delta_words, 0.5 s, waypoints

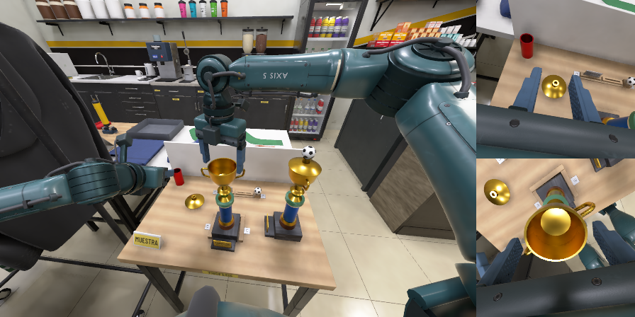R -41 250 336, 0 100 -1, 90 0 -44, 92. L -228 312 371, 9 57 81, 99 0 -11, 36. Base. Camera 560, 0 57 82, 100 0 0

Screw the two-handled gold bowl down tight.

R right 0 ccw 64 L right 0 tipaway 0 B500500500
